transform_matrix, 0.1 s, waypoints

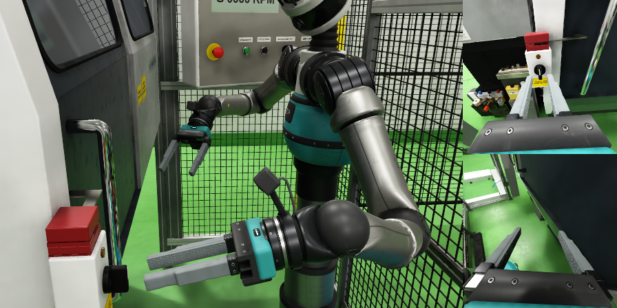R 354 -66 1012, 39 72 -57, 86 -50 -4, 80. L 362 528 1099, 98 0 -21, 0 -100 -1, 31. Camera 317 971 1392, -9 -95 -31, -100 9 1
right matrix: 0.315 0.863 0.394 0.354 0.473 -0.503 0.724 -0.066 0.823 -0.042 -0.567 1.012; gripper: 0.080
left matrix: 0.208 0.002 0.978 0.362 -0.006 -1.000 0.003 0.528 0.978 -0.007 -0.208 1.099; gripper: 0.031

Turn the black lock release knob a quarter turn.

right matrix: 0.315 0.863 0.394 0.354 0.473 -0.503 0.723 -0.066 0.823 -0.042 -0.567 1.012
left matrix: 0.215 0.000 0.977 0.387 -0.007 -1.000 0.002 0.531 0.977 -0.007 -0.215 1.094; gripper: 0.024
